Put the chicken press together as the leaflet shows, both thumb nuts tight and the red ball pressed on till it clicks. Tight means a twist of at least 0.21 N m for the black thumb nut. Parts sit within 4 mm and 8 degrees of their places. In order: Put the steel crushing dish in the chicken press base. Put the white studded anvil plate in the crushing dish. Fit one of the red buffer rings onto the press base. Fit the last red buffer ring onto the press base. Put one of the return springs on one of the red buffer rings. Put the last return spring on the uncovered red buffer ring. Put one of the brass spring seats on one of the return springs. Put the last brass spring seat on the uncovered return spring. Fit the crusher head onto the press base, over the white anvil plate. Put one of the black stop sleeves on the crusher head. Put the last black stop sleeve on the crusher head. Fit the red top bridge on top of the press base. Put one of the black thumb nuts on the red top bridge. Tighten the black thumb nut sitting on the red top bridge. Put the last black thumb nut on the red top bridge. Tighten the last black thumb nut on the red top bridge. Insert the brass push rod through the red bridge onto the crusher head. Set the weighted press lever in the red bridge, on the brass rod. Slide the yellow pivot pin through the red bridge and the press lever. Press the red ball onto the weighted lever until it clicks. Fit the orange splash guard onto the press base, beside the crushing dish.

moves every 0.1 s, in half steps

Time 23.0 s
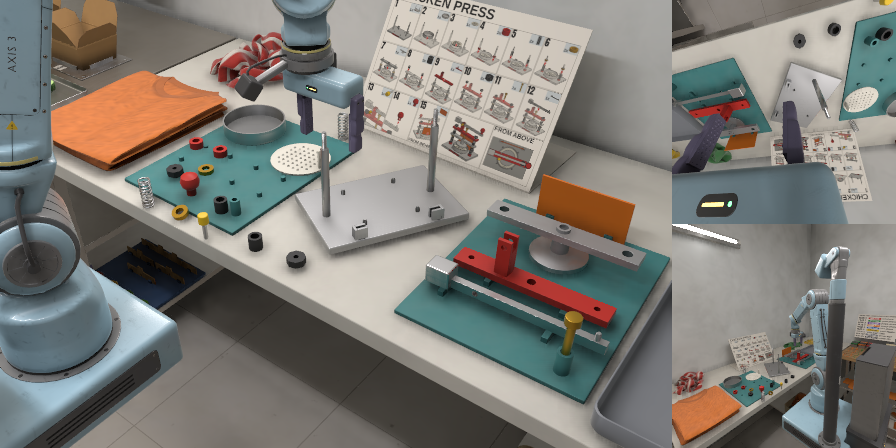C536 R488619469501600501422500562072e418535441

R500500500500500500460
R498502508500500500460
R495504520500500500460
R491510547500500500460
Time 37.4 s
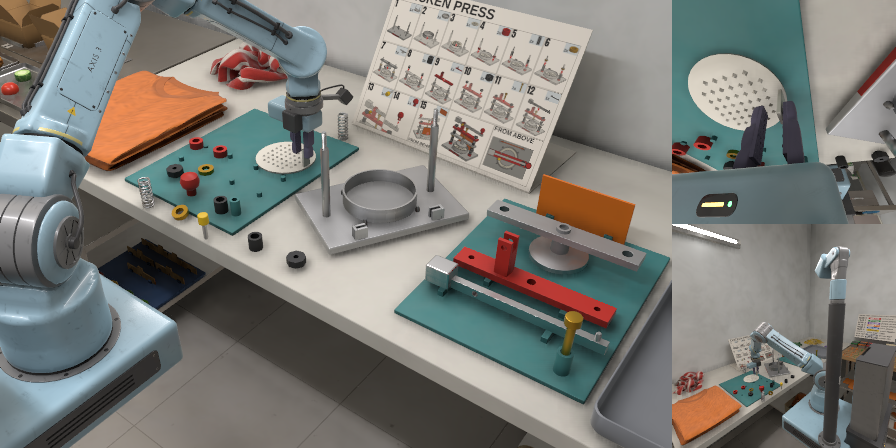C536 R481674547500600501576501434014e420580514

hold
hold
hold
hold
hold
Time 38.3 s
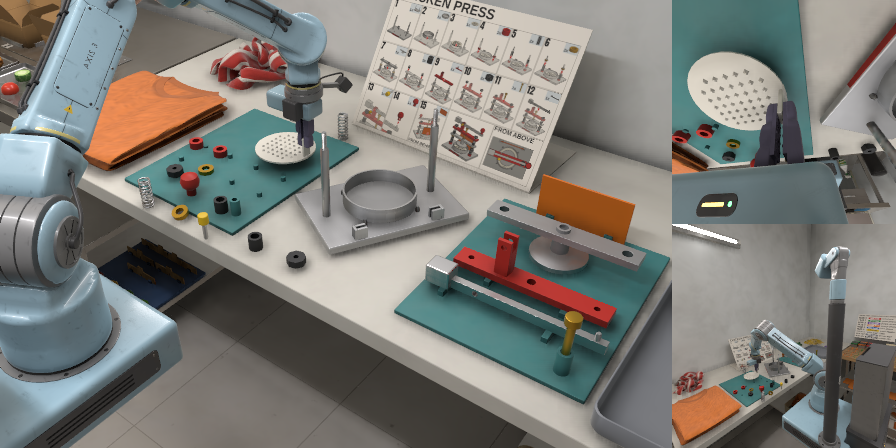C536 R482667546500600501580500440004e420577512

R517440488499456502500
R524436483499438502500
R530430479499424502500
R531422477499416502500
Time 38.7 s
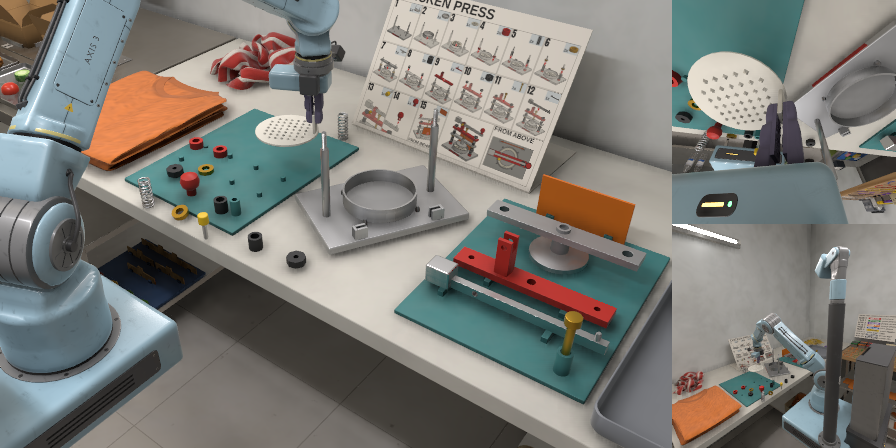C536 R487652542500600500599500486004e425568503

R533422478501414503500
R533422478502414501500
R534420476500412500500
R532424475499416502500
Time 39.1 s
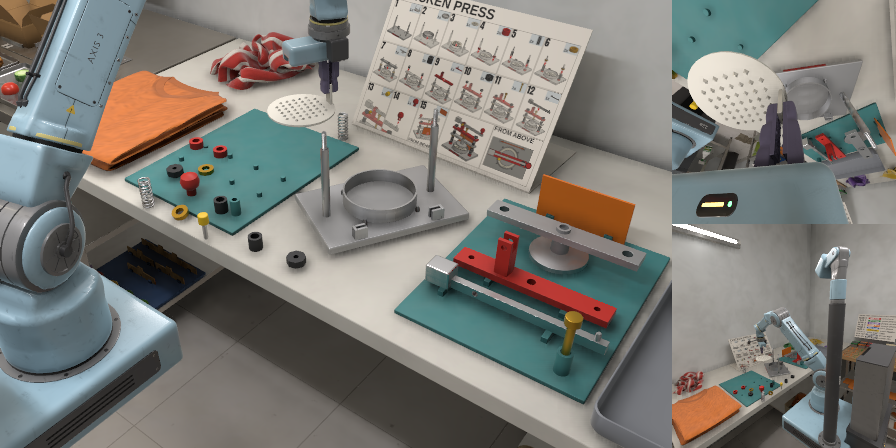C536 R494634537500600500587500550004e431560491

R533436478499414502500
R534450476500412500500
R533472478500412500500
R533492478500414500500
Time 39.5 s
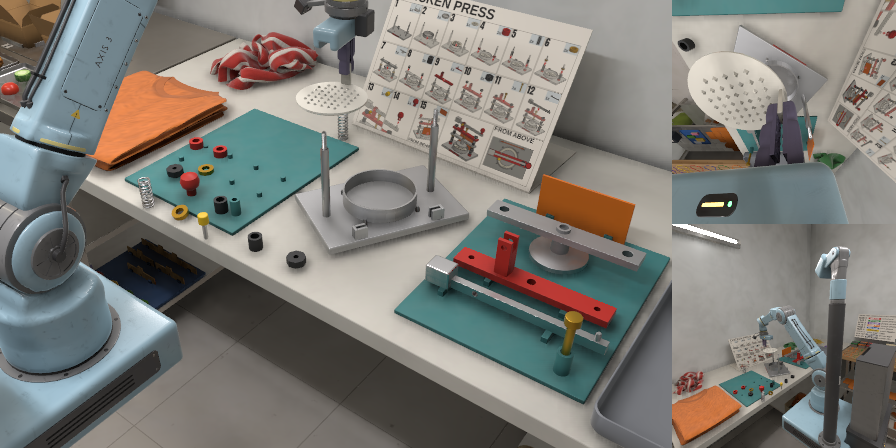C536 R502625532500600500538500592004e438557483

R531504477499418502500
R527508480499424502500
R520528485500442500500
R514552489500458500500
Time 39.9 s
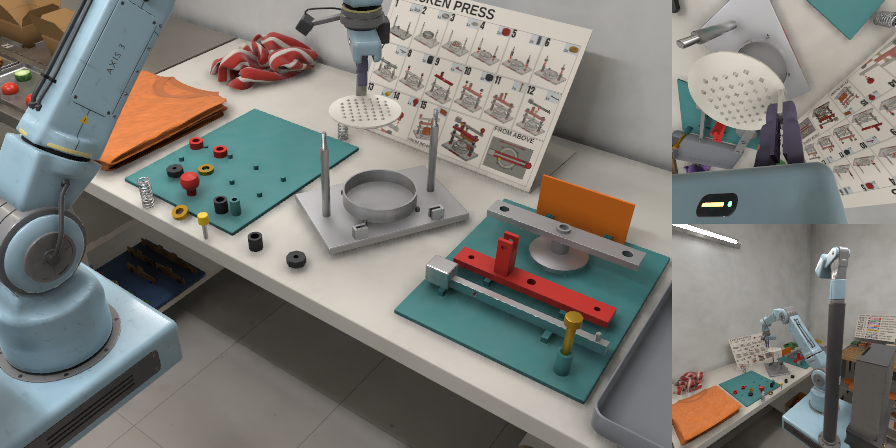C536 R507628528500600500491500600004e444558480

R511582492500470500500
R508608493500474500500
R508612493500478500500
R505602494500482500500
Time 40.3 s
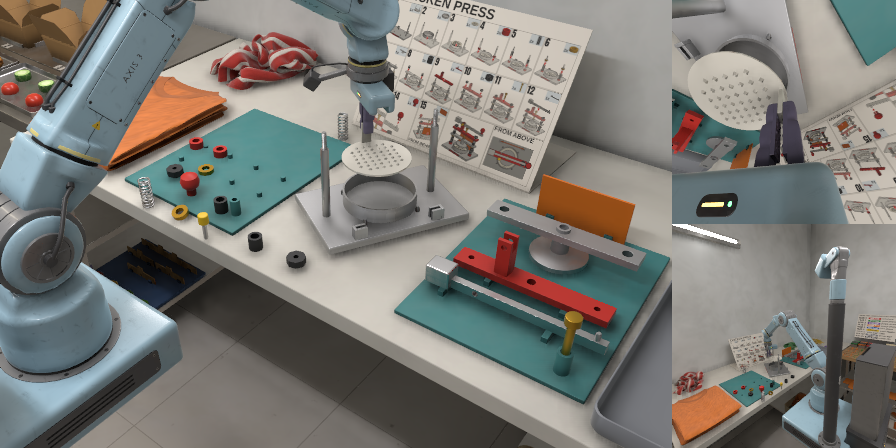C536 R509650526500600500471500596004e451564482

R504572495500488500500
R503544499500492500500
R501518498
hold
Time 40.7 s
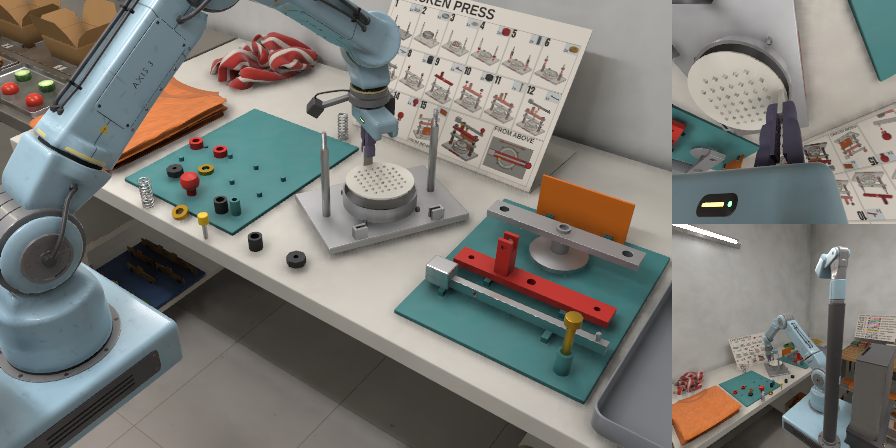C536 R510661526500600500464500593004e455568484

hold
R500500500
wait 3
R500510500501500498500
R500520500
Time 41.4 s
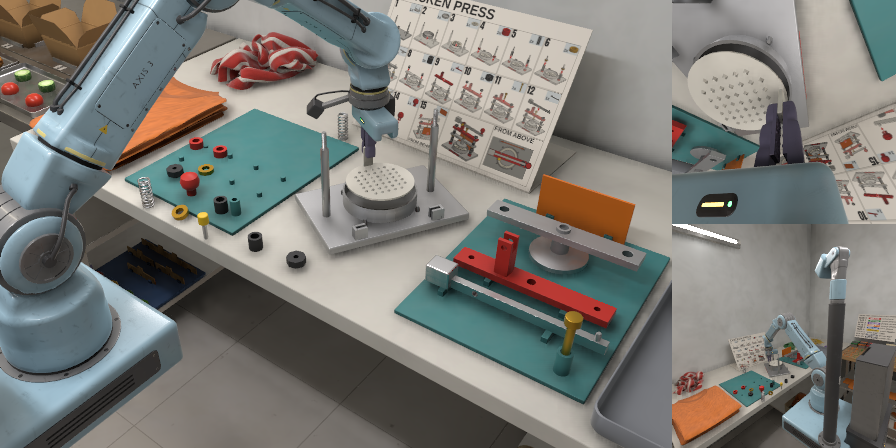C536 R510662526500600500464500593004e455568484

R499522502
R499520502
R500522500
R500526500
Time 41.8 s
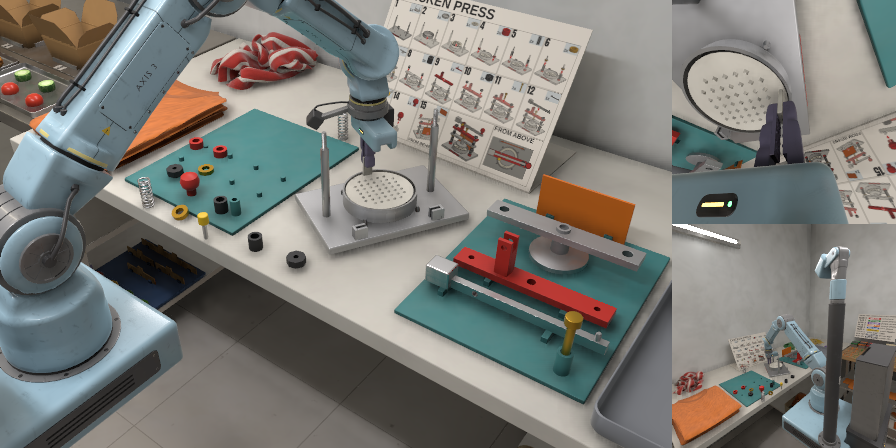C536 R510666526500600500465500593004e456570485

R500522500
R500516500
hold
hold
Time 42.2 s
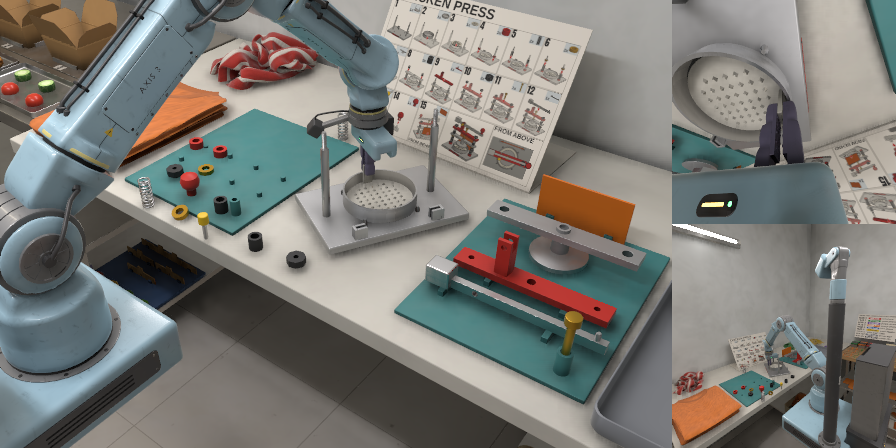C536 R510670526501600500465500593004e457572486

R500502500500498500514
R500502500500498500509
hold
hold
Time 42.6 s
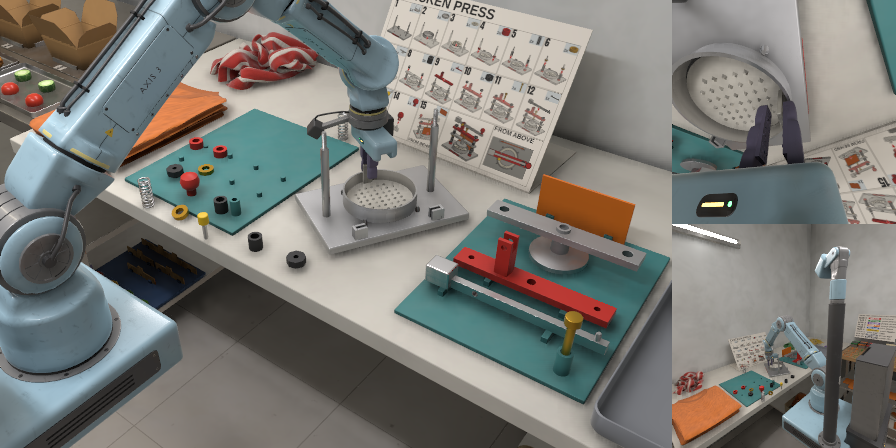C536 R510671526500600500464500593015e457572486

hold
hold
R499488502
R498476504
R496460505
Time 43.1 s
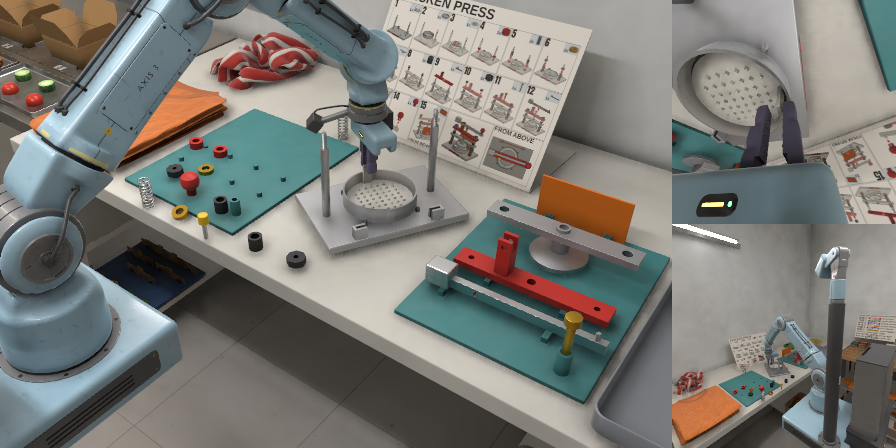C536 R509667526500600500464500593015e456571485

R488452507499502502500
R465464519496504509500
R438486532493506514525
R413506547493510519500
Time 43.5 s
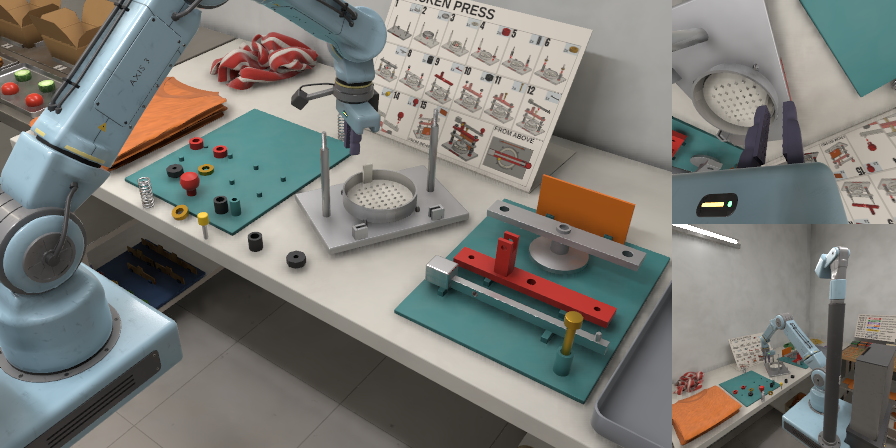C536 R500661532493600497467500595020e452568486

R392514555492512525500
R385518560492512527500
R387520561492510527500
R382522561493512528500
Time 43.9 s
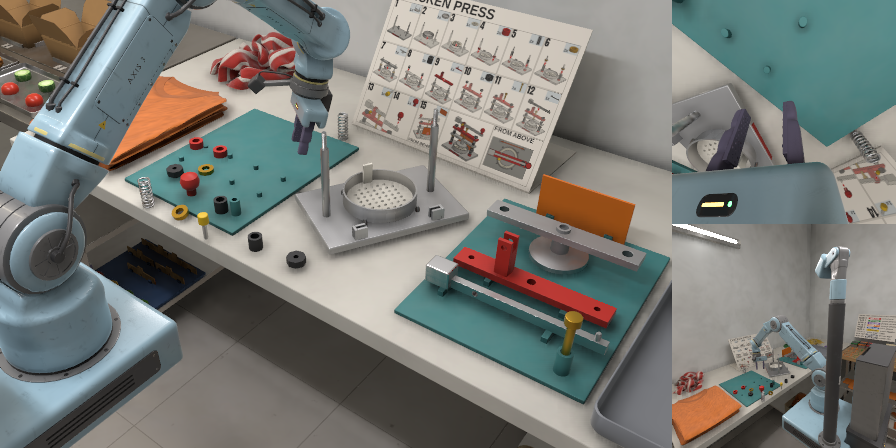C536 R477664543475597493474501597040e446571494

R384522562493512528500
R386520563495512529500
R389520560496512527500
R396518555497510525500
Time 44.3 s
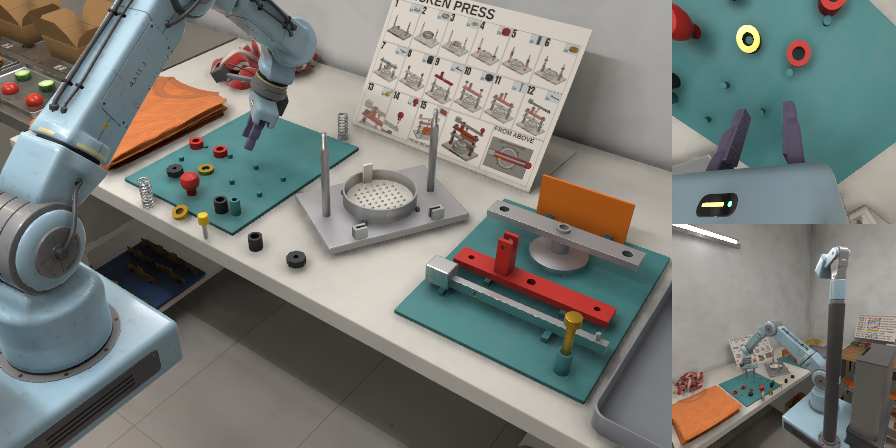C536 R449670558453588492485501599040e442577503

R405516550498508523500
R434510535499508517500
R460506523499504511500
R484502510500502504500
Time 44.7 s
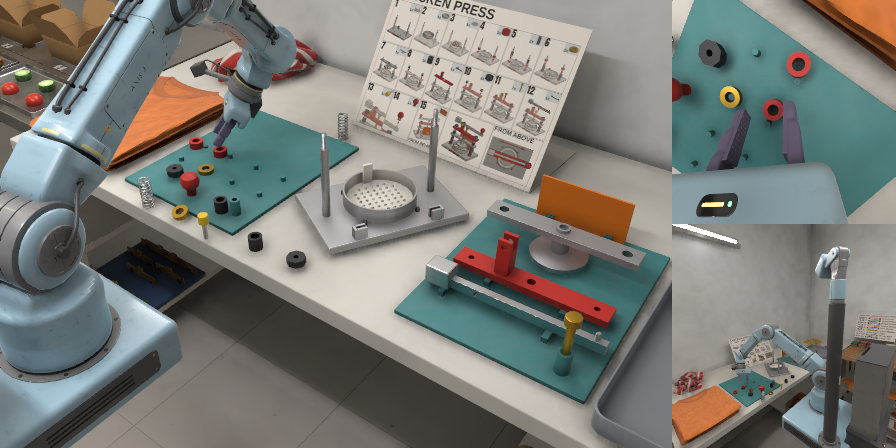C536 R436671565443582493488500599040e439582508

hold
hold
R500500500
hold
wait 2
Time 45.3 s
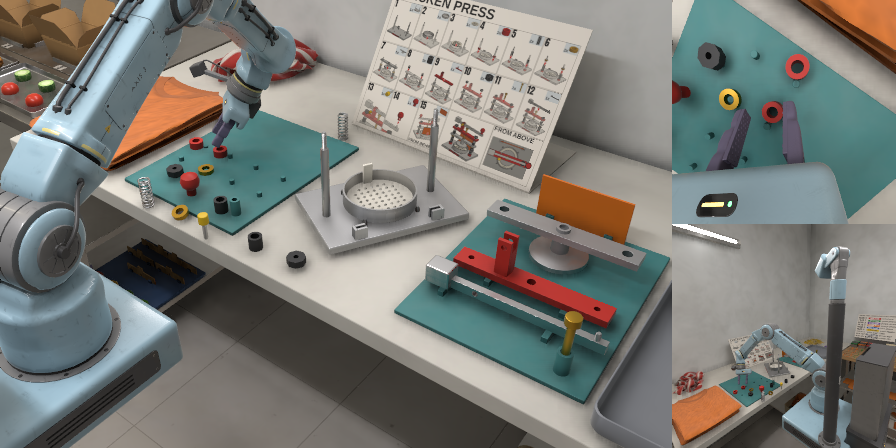C536 R436672565443582493489500599040e439582508

R502510501
R504520500
R504528500
R503530499
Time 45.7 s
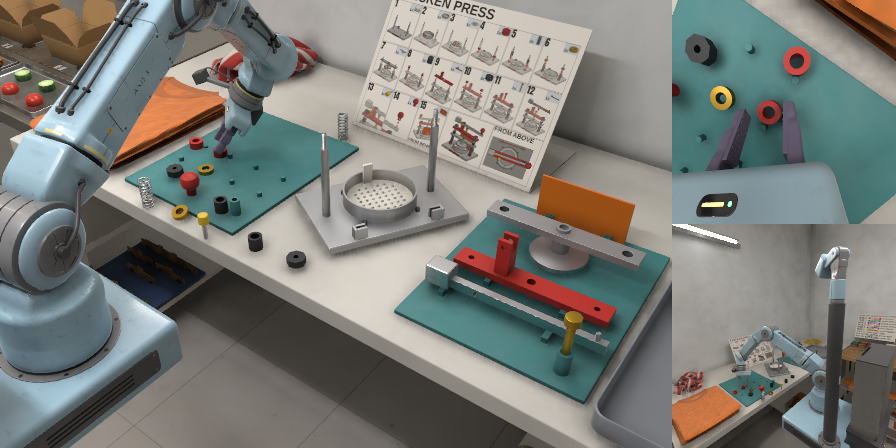C536 R436676565443582493489500599040e440584509

R500522496
R500514491
hold
hold
hold
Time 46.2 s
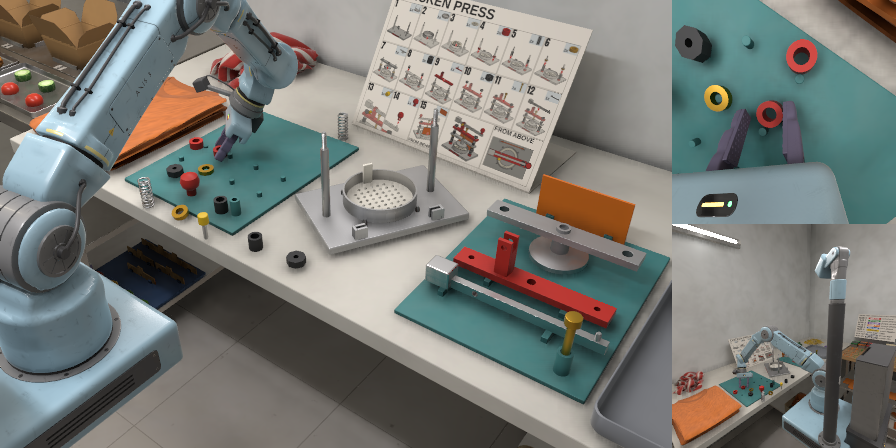C536 R437679564443582493489500599040e441585509

R501500498500500500460
hold
R500500500
hold
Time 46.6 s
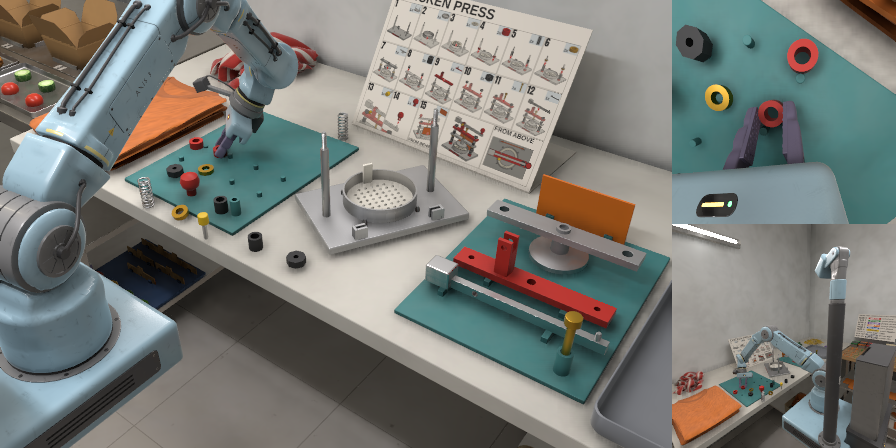C536 R437679564443582493489500599027e441585509

hold
hold
hold
hold
R500486500
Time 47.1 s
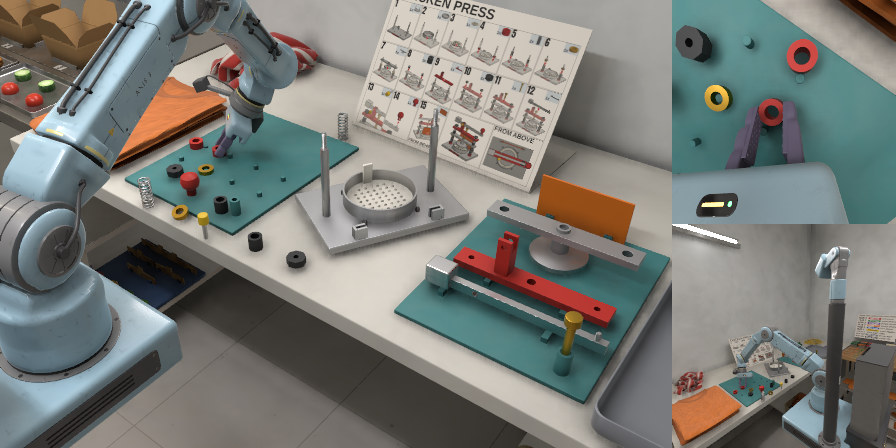C536 R437679564443582493489500599025e441585509

R503472499
R508460493
R519454484
R537448464
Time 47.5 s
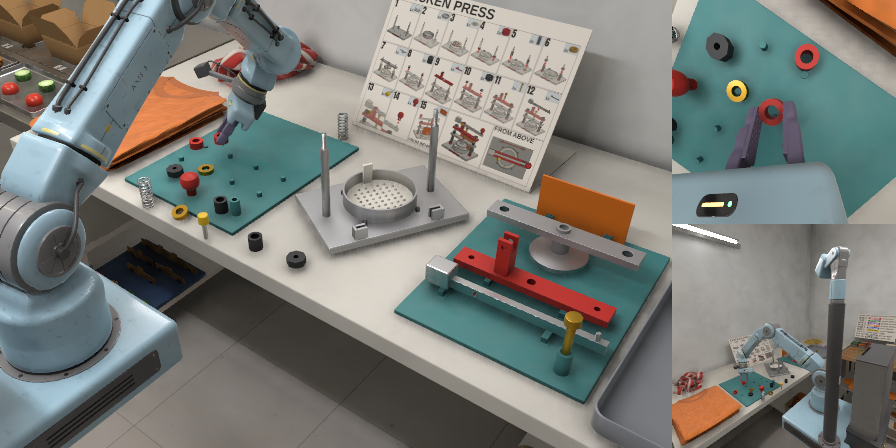C536 R439669561443582494489500599025e440580506

R555446446
R569442435
R574440429499500502500
R575438427
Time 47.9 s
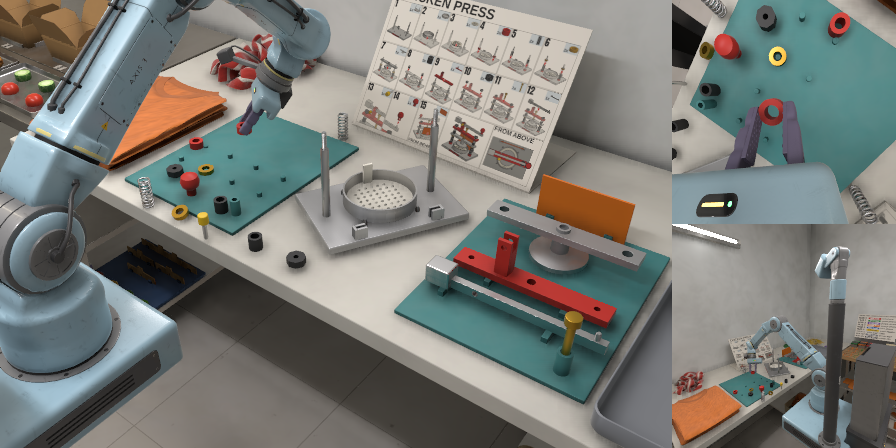C536 R454657547443582494489500599025e445571495

R577438428
R576438430500502500500
R576438430
R577438428
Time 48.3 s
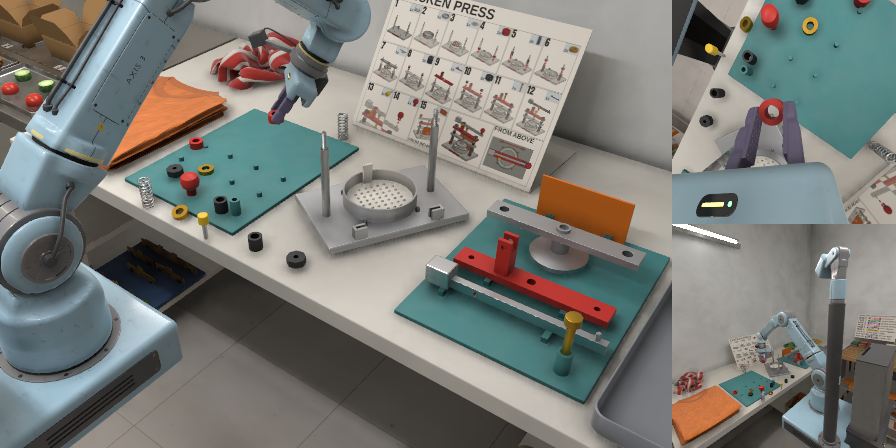C536 R471643531443582495490500600025e450564483

R576440430
R574444429
R571452430
R566476436
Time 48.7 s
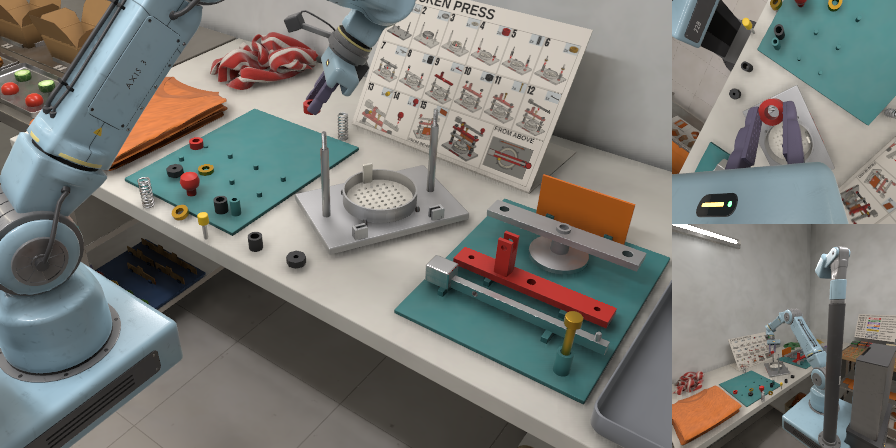C536 R488631515443582495490500600025e455561473

R560500444
R543510461
R525510475
R511506490
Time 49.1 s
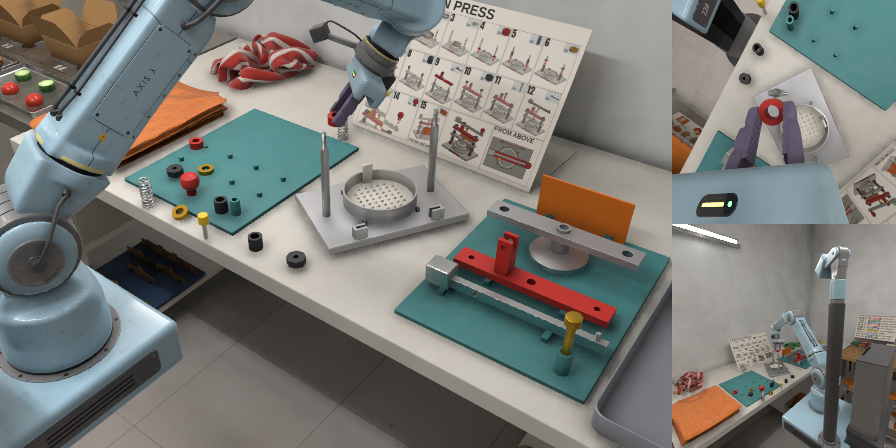C536 R496633508443582494490500599025e461564469

hold
hold
hold
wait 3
R485502495
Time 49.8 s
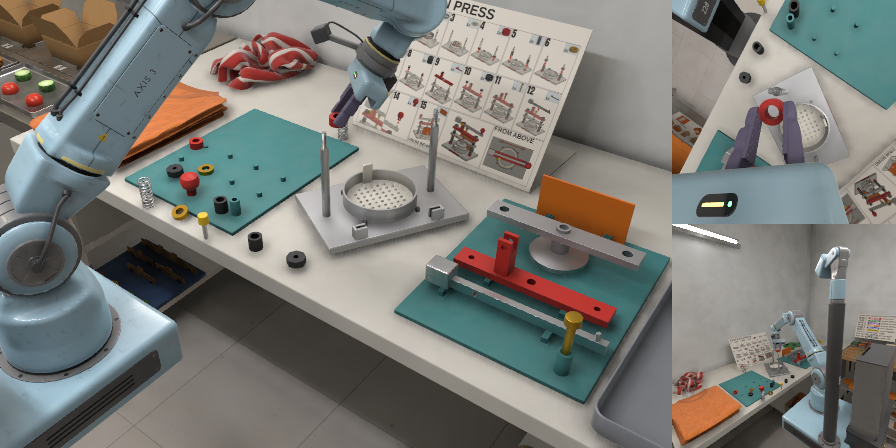C536 R496633508443582494490500599025e461564469

R473506492503500499500
R472512493
R480518495
R490526497
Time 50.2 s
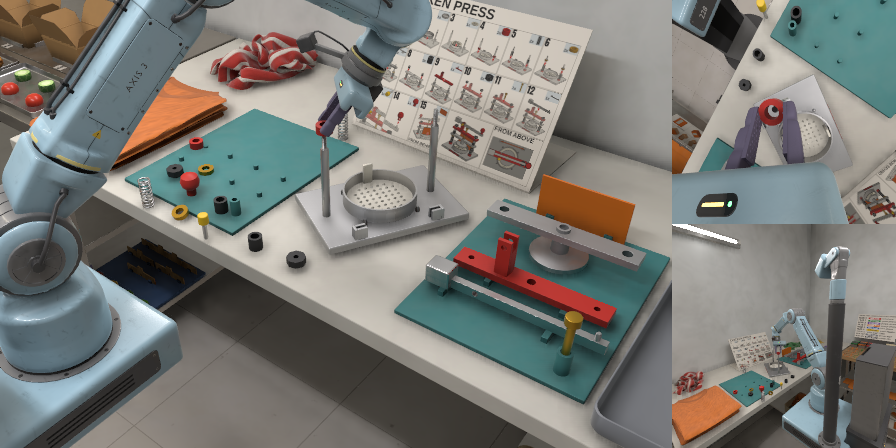C536 R490637506443582495490499599025e458561468

R496530498
R500532500
R500530500
R500526500
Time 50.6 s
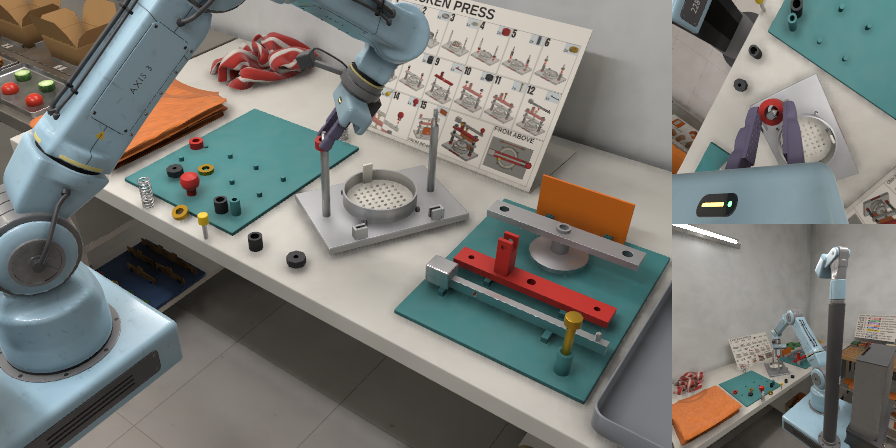C536 R490643506443582495490499599025e459563469

R502524501
R500532500
R498540499
R498550499
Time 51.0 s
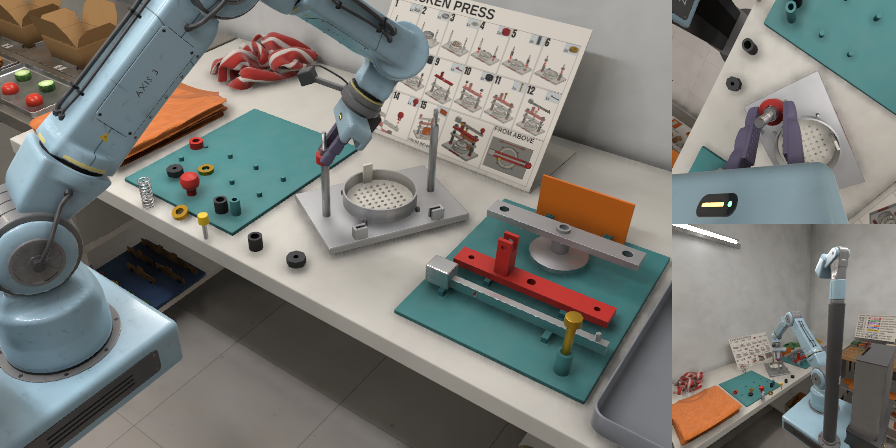C536 R490651506443582495490499599025e461565471

R499558497
R499564497
R498564499
R498564499
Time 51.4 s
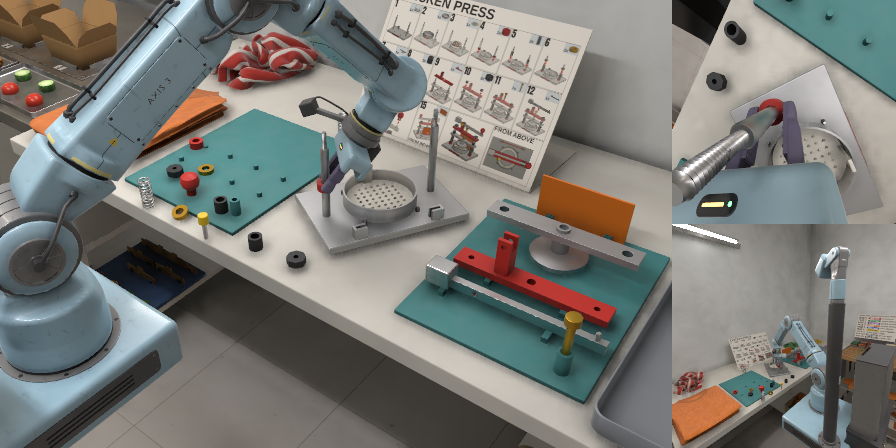C536 R490663506443582495490499599025e465571474

R499562497
R499554497
R499544497
R498530499
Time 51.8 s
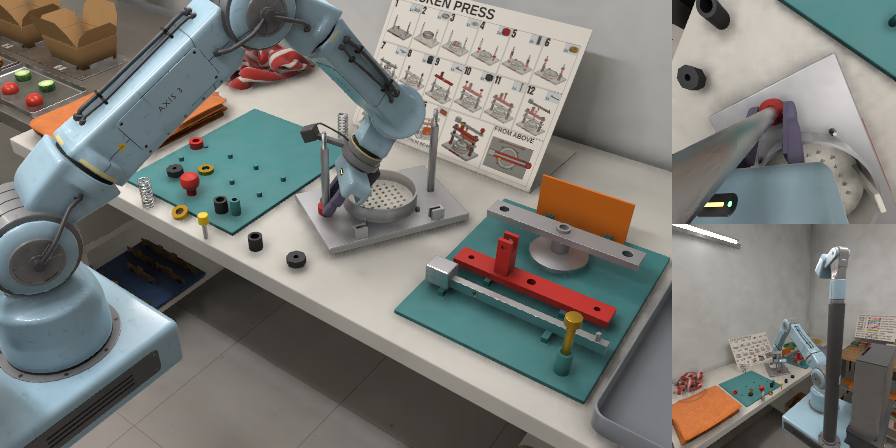C536 R491676506443582495490499599025e469577476

R498518499
R499508497
R499504497
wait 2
R499504497500500500514
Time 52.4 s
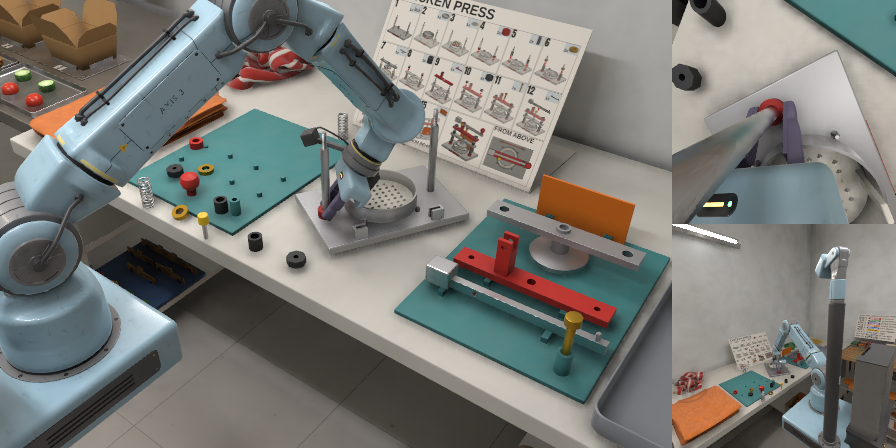C536 R490677506443582495490499600025e470579477

R499504497500500500509
hold
hold
hold
hold
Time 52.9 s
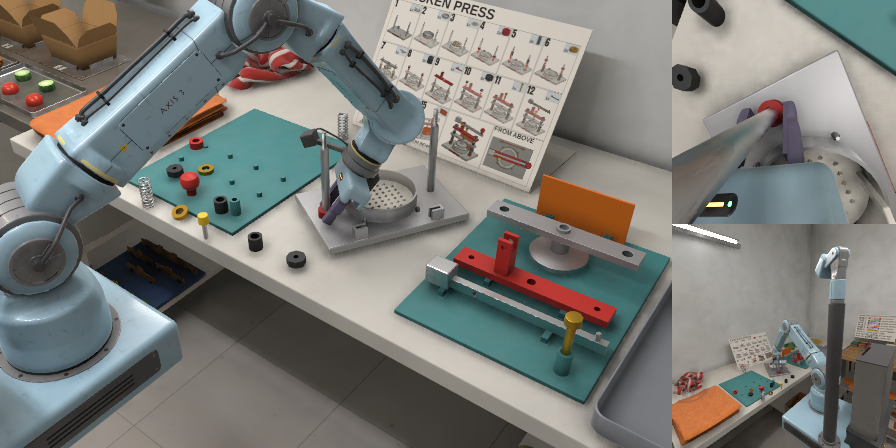C536 R490677506443582495490499600034e470579477

R504492500
R512478503
R524454505
R536434504
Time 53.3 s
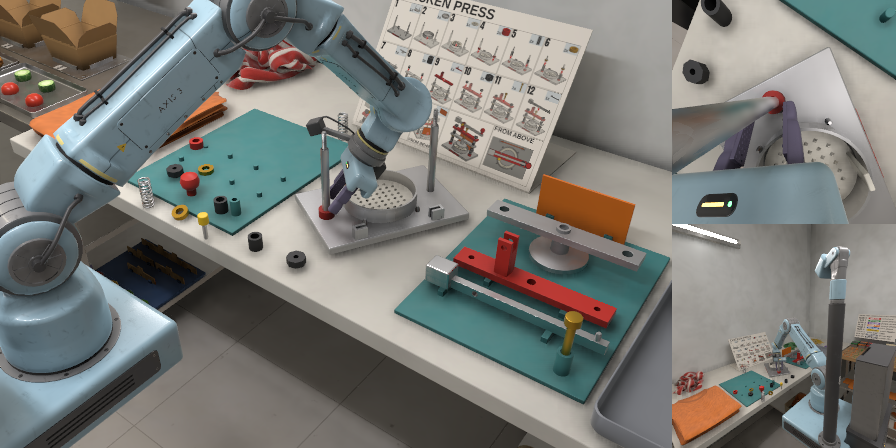C536 R494670507443582495490499600034e469578476

R538424505
R535416506
R513406511
R495392515502498501506
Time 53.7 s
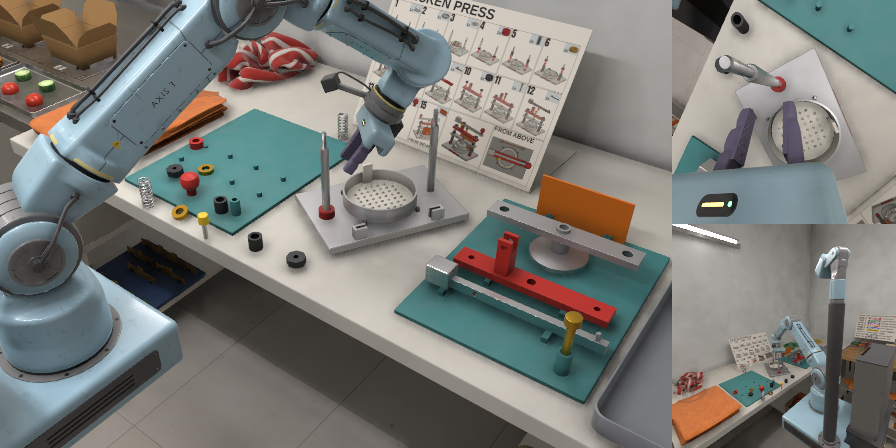C536 R499653508443582495490499600034e467573473

R481392517
R477400520500498500500
R466430530500496500500
R449464542499494502500
